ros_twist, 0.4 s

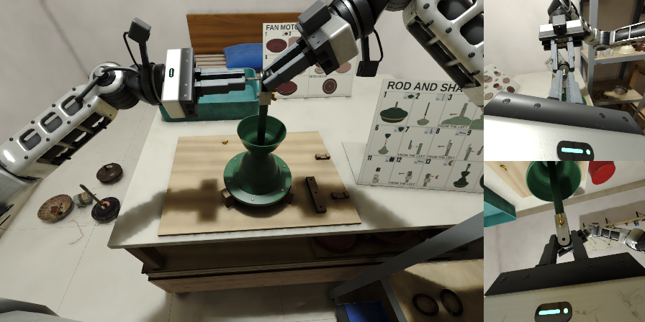R 459 11 347, -15 76 -63, -98 -20 0, 26. L 447 66 345, 20 -98 3, -92 -20 -34, 9. Base. Head 8 49. Camera 117 11 513, 65 10 -75, 15 -99 0

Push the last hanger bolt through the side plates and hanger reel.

right_twist: {linear: {x: 0.000, y: 0.000, z: 0.000}, angular: {x: 0.00, y: 0.00, z: 0.00}}
right_gripper: {position: 0.000}
left_twist: {linear: {x: 0.003, y: -0.016, z: 0.000}, angular: {x: 0.00, y: 0.00, z: 0.00}}
left_gripper: {position: 0.000}
cmd_vel: {linear: {x: 0.000, y: 0.000}, angular: {z: 0.000}}
head: {pan: 0.00, tilt: 0.00}
